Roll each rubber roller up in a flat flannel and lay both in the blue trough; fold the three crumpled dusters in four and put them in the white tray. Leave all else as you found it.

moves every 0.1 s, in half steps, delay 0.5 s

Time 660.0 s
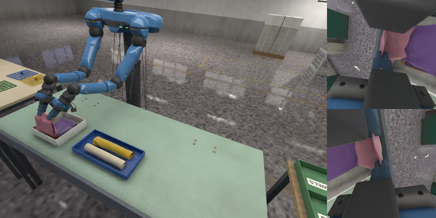C536 R320667442486573434468433433004e345641557 L338667434442566452529572563003e420643525

R507510515 L506512513
R507512516502500499500 L507512516502500499500
R508514518 L509512520
R511512520501500497500 L511512522502500499500
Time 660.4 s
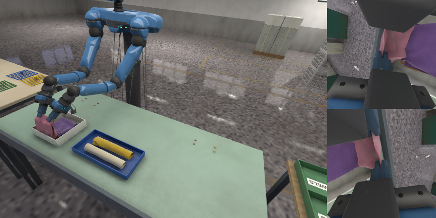C536 R319670441486574434468434433004e345641557 L337670434442566452529572563003e420642524

R511518522503500497500 L511518522504500499500
R511520522504500499500 L509522520
R509526522504500499500 L509526520503500497500
R509526520 L509524520
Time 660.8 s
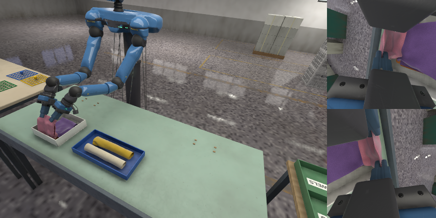C536 R321673444487574434468434432004e346643559 L339672437442566452529571564003e421645527

R508522518502500499500 L508522518502500499500
R507518515504500499500 L507518515502500499500
R504510507 L505510509
hold
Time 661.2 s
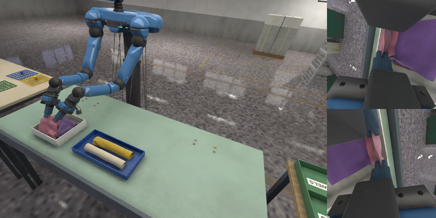C536 R323677449488576436467436430004e347646563 L341677441443568454530570565003e423648530

hold
hold
hold
hold
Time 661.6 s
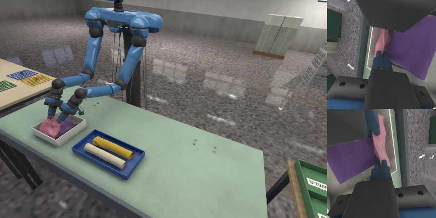C536 R325682453488577438467438429004e348649566 L343681445444569455530568567003e425651533

hold
hold
hold
hold
hold
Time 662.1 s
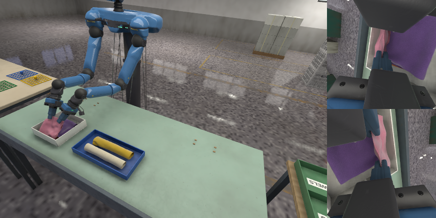C536 R325682453488577438467438429004e348649566 L343682445444569455530568567003e425651533

R501488502498500501500 L501488502498500501500
R501476502494500502500 L501476502496500501500
R501470502494500502500 L501470502494502502500
R501468502494500502500 L501468502494502502500
R501472502494500502500 L501472504495500504500
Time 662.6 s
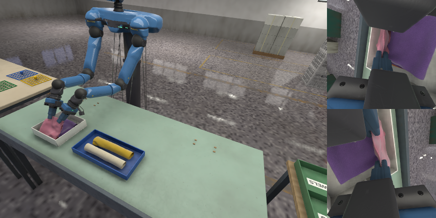C536 R325682453488577438467438429004e348649566 L343682445444569455530568567003e425651533

R502478506494500502500 L502480506495500504500
R506486513495500504500 L506488513494500502500
R511492520495500504500 L509492520494500502500
R512496523494500502500 L510494524494500502500
